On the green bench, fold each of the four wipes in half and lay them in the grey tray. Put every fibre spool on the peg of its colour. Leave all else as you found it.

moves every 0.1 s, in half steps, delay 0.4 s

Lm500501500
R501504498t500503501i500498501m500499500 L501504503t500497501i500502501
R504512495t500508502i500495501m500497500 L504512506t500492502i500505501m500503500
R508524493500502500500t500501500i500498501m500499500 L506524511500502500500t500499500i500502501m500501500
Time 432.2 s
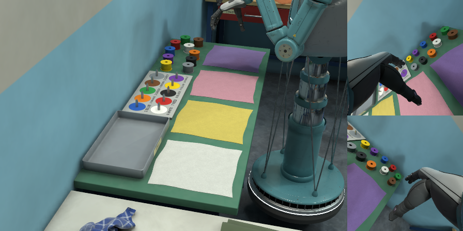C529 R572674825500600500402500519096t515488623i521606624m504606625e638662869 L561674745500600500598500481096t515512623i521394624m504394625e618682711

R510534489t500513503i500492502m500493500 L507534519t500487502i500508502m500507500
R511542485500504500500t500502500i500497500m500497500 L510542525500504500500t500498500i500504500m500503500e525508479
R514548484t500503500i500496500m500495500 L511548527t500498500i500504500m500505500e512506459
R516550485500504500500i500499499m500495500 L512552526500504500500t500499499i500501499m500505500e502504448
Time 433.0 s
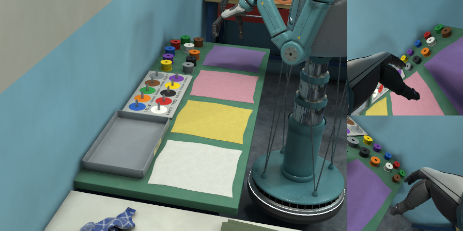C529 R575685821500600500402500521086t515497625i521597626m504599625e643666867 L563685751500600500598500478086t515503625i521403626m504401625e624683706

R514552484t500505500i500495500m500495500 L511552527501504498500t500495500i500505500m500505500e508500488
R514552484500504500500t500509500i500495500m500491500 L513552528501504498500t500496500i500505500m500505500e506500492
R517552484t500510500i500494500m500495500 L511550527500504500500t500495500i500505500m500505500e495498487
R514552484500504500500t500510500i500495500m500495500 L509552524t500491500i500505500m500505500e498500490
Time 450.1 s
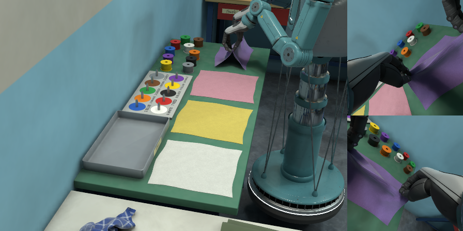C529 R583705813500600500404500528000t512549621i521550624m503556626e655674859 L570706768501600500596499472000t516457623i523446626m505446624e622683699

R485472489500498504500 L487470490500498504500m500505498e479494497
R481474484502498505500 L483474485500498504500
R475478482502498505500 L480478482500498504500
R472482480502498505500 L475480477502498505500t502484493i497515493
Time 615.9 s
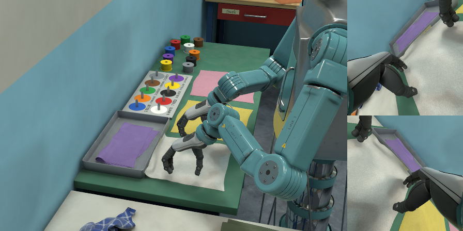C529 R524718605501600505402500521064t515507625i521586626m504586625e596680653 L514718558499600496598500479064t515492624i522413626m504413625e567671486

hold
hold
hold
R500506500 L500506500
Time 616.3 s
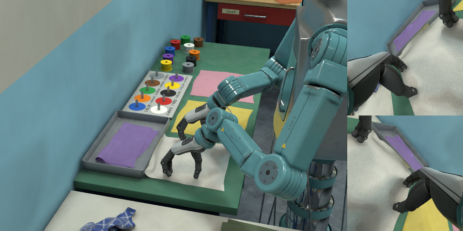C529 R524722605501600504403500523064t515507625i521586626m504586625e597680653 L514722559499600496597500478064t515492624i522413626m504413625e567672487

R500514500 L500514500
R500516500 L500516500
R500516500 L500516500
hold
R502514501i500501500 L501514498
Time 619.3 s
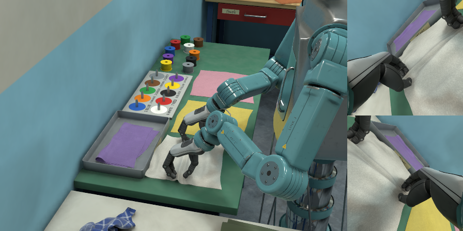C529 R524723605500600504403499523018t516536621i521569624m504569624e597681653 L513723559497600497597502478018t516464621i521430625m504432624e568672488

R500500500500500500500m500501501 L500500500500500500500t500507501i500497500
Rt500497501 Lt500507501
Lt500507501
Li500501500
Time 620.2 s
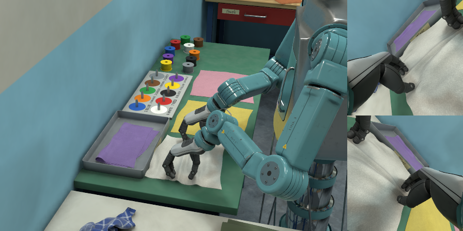C529 R524723605499600504403498523024t515529623i521568625m504569625e597681653 L513723559497600497597502478038t515480624i521426625m504428625e568672487

R500506500t500506499i500495499m500497499
Rt500504499i500497500 L501506498
Rm500499500 Lt500502500i500501500m500501500
Rt501508498i500497499m500498499 Lt500496500i500505500m500504500
Rt502513496i500493498m500496499
Lt500496500i500505500m500504500
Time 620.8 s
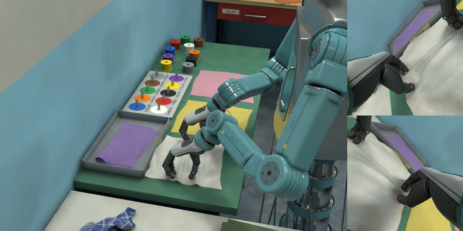C529 R524723605499600504403499523020t515531623i521564624m504567624e597681653 L513723559497600497597502478038t515480624i521428625m504428625e568672488

Rt501509498i500496499m500497500 Lt500495500i500505500m500504500
Ri500497499m500497500 L498508499i500505500m500504500
Rt500504499i500496499 Lt500498500i500506500m500504500
Rt500504499m500497500 Lt501499500i500506500m500504501
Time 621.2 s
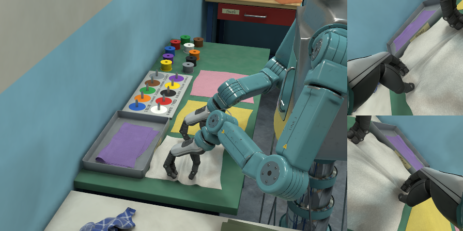C529 R524724605500600504403499523008t516538621i521559623m504563623e597681653 L513723559498600497597502478033t515479624i521431625m504431625e568672488

Rt500505499i500495500 Li500507499m500504500
Ri500495499m500497499 L501508498i500503499m500505500
Rt500506498m500496499 Lm500506500
R500504500t500507497i500494498m500496499 Lm500505500
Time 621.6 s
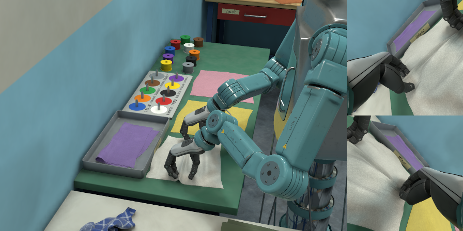C529 R524724605499600504403498523002t516542621i521558623m504561624e597681653 L513723559497600497597502478029t515480625i521435626m504436625e568672488

Lm500506500
Lm500506500
Rt500507498 Lm500505500
Ri499493498 Lm500505500
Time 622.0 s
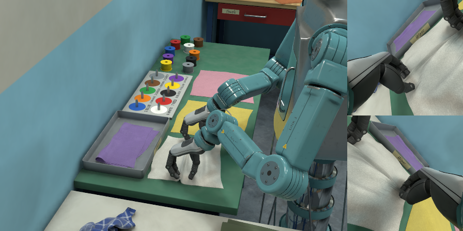C529 R524723605499600504403498523001t516542621i521558624m504559624e597681653 L513723559498600497597502478025t515480625i521439625m504442626e568672488

Lm500506500
Rt500508497 Lt501494499i500501499m500501499
Rm501497499 Lt501487498i499506498m500502498
Lt502480496i499510497m500503497
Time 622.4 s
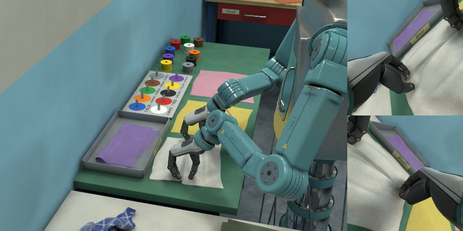C529 R524723606499600504403498523001t517542621i521557624m504559624e597681653 L513723559497600497597502478021t515480625i521439625m504448626e568672488

Lt502479495i499510497m500504498
Rm500497499 Lt502482496
Li500503499m501504499
Lt499491498i500503500m501505499
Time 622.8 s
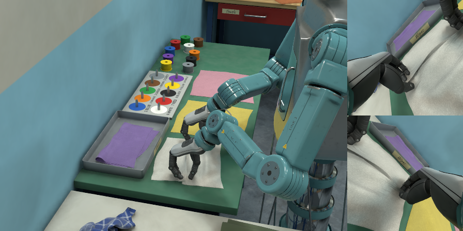C529 R524723605499600504403498523001t516542622i520557624m504558624e597681653 L514723559498600497597501478015t514477624i521442624m504452624e568672488

L500506496t499491497i500504499m500506498
Lt499490497i500505499
R500506500 Li500506499m500506498
Lt499489496i500506498
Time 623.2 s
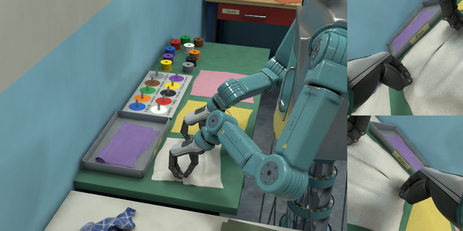C529 R524723605499600504403498523001t516542622i520557624m504558624e597681653 L513723560497600497597502478000t518464622i520448622m505452624e568672488

Lt499488496i500506498
Lt499487496i500506498
hold
hold
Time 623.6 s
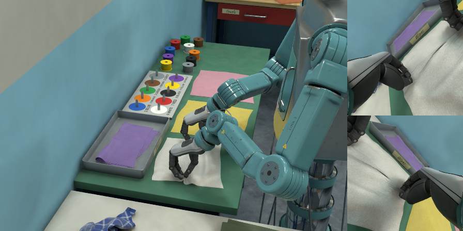C529 R524723605499600504403498523001t516542622i520557624m504558624e597681653 L513723560497600498597502477000t518464623i521450623m503454625e568672488

L501508494i499507497
Lt499486495
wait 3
R500504500 L500506496
R500502500 L500504496
hold
R500500500m500497499 L501502494
hold
R500496500i500492498 L500498496
R500492500 L499494497
R500488500t500509497i500492497m500497499 L499490497
R500484500 L500486500
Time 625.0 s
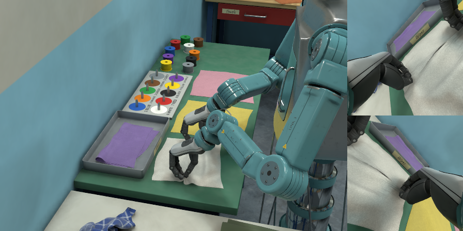C529 R524723605499600504403498523001t516542622i520557624m504558624e597681653 L513723559497600497597502478000t518464623i521450624m503454625e568672488

R500482500m500497499 L498484499
R497482501t500510497m500496499 L498482499
Ri499491497 L500488500t501491497
R500496500
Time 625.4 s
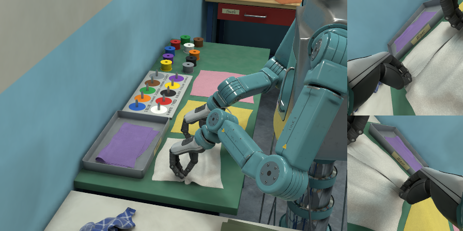C529 R524721605499600504403498523000t516542622i521557624m504557624e597681653 L513721559497600497597502478000t517460622i521452623m504456624e568672487

Rt500510496m500496498
Ri500490496 Lm500498499
Rm500496498 Li499507497
R500500500 L502500501t501492497i499506497m500498499
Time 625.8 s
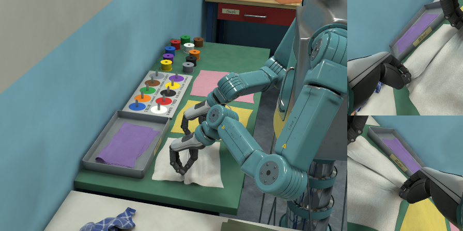C529 R523718606499600504403498523000t516542622i520558625m504557625e596680653 L513718559497600497597502478000t516459622i521451624m504457623e567672487

Rt500511496 L506498505t500499499i500499499m500492501
L510498511499500502500t499511501i501487501m499482503
L511500514t499517502i501481502m500483502
L511506514t499515502i500484502m500485501
L508510511m501490500
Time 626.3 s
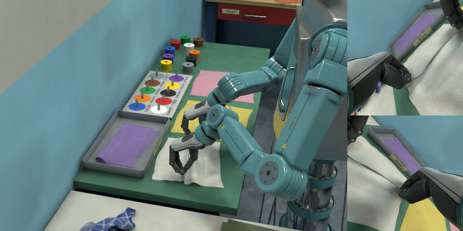C529 R524718606499600504403498523000t517542622i521558625m504557624e596680653 L513718559497600497597502478000t516459622i521450624m504455623e567672487

L506512507t500503501
L503514504
L502514501
L500508500
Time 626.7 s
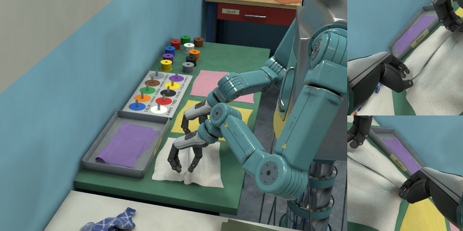C529 R524718606499600504403498523000t517542622i521558625m504557624e596680653 L515719562496600497597503478024t515473624i522433626m504436625e568673489

hold
hold
L500502500
L500510500
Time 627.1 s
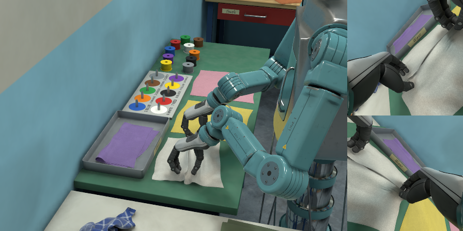C529 R524718606499600504403498523000t517542623i521558625m504557624e596680653 L516721563496600497597503478031t515476625i521430626m504430625e569674490

L500516500
L498514499
L499514497
hold
L501510498
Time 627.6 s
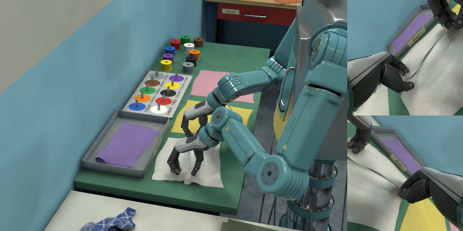C529 R524718605499600504403498523000t517542622i521558625m504557624e596680653 L516722563497600497597503478031t515476625i521430626m504430625e569674490

Lt502499500
L501508498t502499500
hold
L501506498
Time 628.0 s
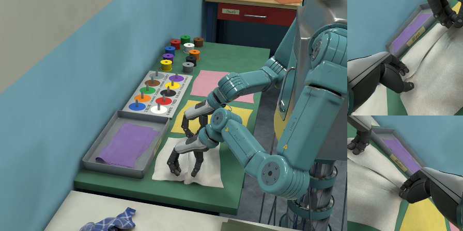C529 R524718606499600504403498523000t517542623i521558625m504557624e597680653 L516723563497600497597502478032t514477624i521430626m504430625e569674490

Lt502498500
Li499500499
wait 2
L498508499t503499500
L498508499500500500500t502497500i501501501m500502500
Lt501495500i501503501m500505500
Li500504500
Lt501494500i500506500m500505500
